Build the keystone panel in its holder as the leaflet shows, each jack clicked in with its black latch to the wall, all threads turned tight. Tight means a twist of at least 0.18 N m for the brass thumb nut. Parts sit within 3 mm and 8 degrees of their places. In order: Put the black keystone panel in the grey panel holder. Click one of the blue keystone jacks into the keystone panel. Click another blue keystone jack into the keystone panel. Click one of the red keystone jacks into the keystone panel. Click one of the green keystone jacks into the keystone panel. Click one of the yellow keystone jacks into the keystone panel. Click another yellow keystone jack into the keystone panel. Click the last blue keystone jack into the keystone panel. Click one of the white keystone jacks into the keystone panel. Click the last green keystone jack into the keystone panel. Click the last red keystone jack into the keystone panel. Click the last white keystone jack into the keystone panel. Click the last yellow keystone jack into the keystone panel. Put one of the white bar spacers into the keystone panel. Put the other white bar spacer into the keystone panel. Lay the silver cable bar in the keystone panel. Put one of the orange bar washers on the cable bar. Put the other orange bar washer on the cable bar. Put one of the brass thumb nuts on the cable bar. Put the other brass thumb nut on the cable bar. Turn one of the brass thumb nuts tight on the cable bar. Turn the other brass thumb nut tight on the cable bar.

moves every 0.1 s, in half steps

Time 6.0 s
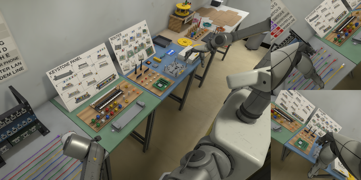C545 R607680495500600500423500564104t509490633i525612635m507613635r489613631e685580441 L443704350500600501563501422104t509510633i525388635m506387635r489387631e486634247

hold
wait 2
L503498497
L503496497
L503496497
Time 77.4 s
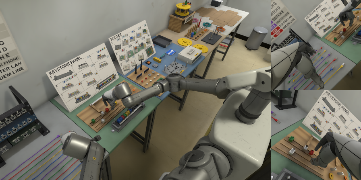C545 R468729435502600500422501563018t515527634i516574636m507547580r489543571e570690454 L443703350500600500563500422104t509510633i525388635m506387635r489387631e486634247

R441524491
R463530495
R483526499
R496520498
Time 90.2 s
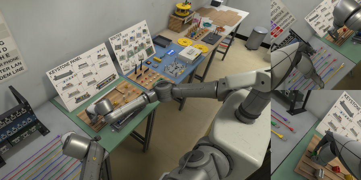C545 R446743418500600500422500563006t516534634i518564636m507548573r489544565e552684430 L443704350501600500563500422104t509510633i525388635m506387635r489387631e486634247

R506460500t504531487m500500497r500501497
R512438505t504532487m500500497r500501497
R524430509t504532487m500500497r500501498
R551446524t504532487m500501498e526488563
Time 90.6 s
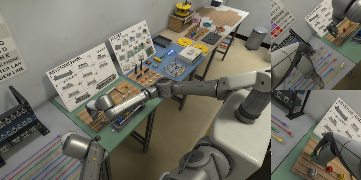C545 R448732419500600501422499563006t516534634i518564636m507548569r489545561e553680435 L443704350501600500563500422104t509510633i525388635m506387635r489387631e486634247

R580472539t504532487m500501498r500502499e547506584
R596486548t504532487e563518589
R598488547t504532487e566518581
R596488546t504532487e568514574
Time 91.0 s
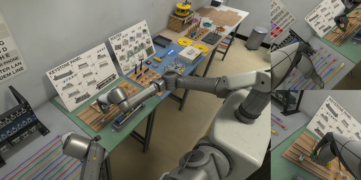C545 R466727428499600501422499563006t516534634i518564636m507549567r489547560e566683454 L443703350501600500563500422104t509510633i525388635m506387635r489387631e486634247

R598490544t504532487e571512568
R599492546t504532487e574512563
R599492543t504532487e576510559
R598494539t504532487i505467484e576510553
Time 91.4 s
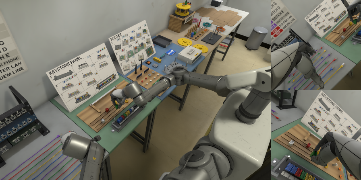C545 R485725436499600501422499563006t516534634i518564636m507549567r489547560e582686467 L443704350501600500563500422104t509510633i525388635m506387635r489387631e486634247

R599496533t504532487e576508547
R590498527t505532487e570506540
R579502521500502497500t505532487e558504529
R561508515t505532487
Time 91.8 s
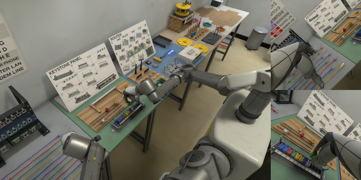C545 R504725442499600501422499563006t516534634i518564636m507549567r489547560e597687476 L443704350501600500563500422104t509510633i525388635m506387635r489387631e486634247

R545512511t505532487
R525514507t505532487
R513514502t505532487
R506510500t505532487
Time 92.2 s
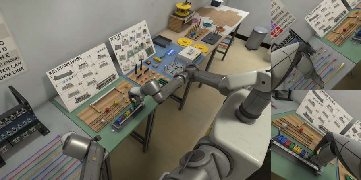C545 R509727444500600501423500563006t516534634i518564636m507549567r489547560e603689478 L443704350501600500563500422104t509510633i525388635m506387635r489387631e486634247

Rt505532487
Rt505532487
R503498500t505532487
Rt505532487
R503504500499502501500t505532487
R503512500498504504500t506532487
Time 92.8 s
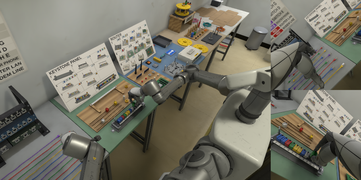C545 R510728444500600500423500564006t516534634i518564636m507549567r489547560e603689477 L443704350501600500563500422104t509510633i525388635m506387635r489387631e486634247

R503520500498504504500
R503524500
R503522500
R503518500
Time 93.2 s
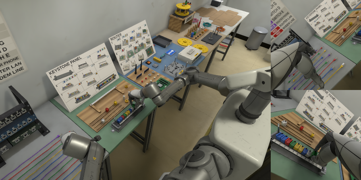C545 R509733444498600500424499565006t516534634i518564636m507549567r489547560e604693476 L443704350501600500563500422104t509510633i525388635m506387635r489387631e486634247

R503514500
R503514500
R501514501
R501516501
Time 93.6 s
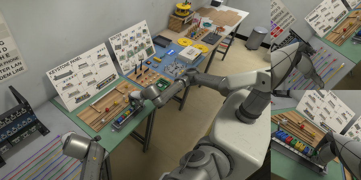C545 R509736444498600500424499565006t516534634i518564636m507549567r489547560e605694476 L443703350500600500563500422104t509510633i525388635m506387635r489387631e486634247

R503520503
R503524503
R503522503
R501516501
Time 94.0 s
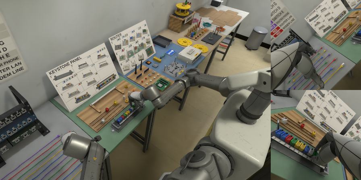C545 R509738444498600500424499565006t516534634i518564636m507549567r489547560e605695475 L444703350500600500563500422104t509510633i525388635m506387635r489387631e486634247

R503516500t504532486i506467483
Rt504532486
R503514500t502525491i504475489
R503506500t501509498i502491497e499496501
R503500500t500500501i500501500e497492503
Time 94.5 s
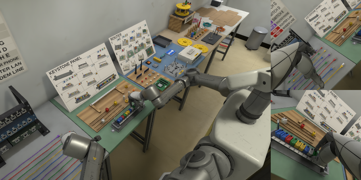C545 R509737444498600499424499565008t516533634i518565636m507549567r489547560e605695475 L443704350501600500563500422104t509510633i525388635m506387635r489387631e486634247

R503500500t500499500
R503496500i499501500
R504484499t500500499
R503468500t500498500i500503500
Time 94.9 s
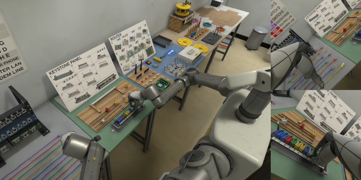C545 R509736444498600499424499565011t515531634i517567636m507549567r489547560e605694476 L443704350501600500563500422104t509510633i525388635m506387635r489387631e486634247

R490446501t499494500i500508500m500499503r500499503
R470434502t499494500i499509499m500499505r500497507
R435452504t499497500i499506499m500499509r500497507
R405480504t500501500i499502500m499499508r500498507e421472474
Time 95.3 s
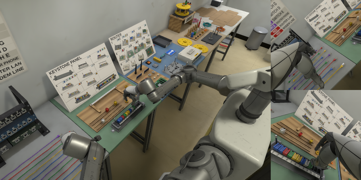C545 R499726444499600499424499565019t514525634i516575635m507547575r489544567e597689475 L443703350500600500563500422104t509510633i525388635m506387635r489387631e486634247

R390504496500498500500t500501500m499500506e412480461
R390514490501496499500r500500503e412484452
R396520488i500499500m500500502
R403520487501498501500m500500502
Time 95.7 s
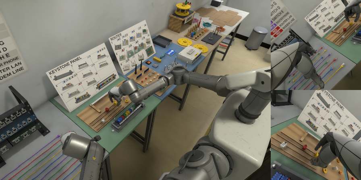C545 R476729443501600500423501564019t515527634i516576636m507547579r489544571e579685466 L443704350500600500563500422104t509510633i525388635m506387635r489387631e486634247

R423528488501498501500
R444532491
R470530497503498503500
R492522499
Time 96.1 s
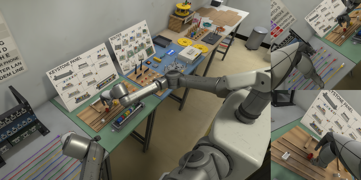C545 R466735441501600501422500563018t515527634i516576636m507547580r489544571e570685457 L443704350501600500563500422104t509510633i525388635m506387635r489387631e486634247

R503514500
hold
R503500500499500501500
hold
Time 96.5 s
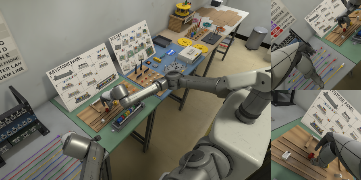C545 R466736441500600500422500563018t515527634i516576636m507547580r489544571e570686457 L443703350500600500563500422104t509510633i525388635m506387635r489387631e486634247

R503500500i500497500
R503514500t501504501i500494500
R501526501i500494500
R503528503t501504500i500494500
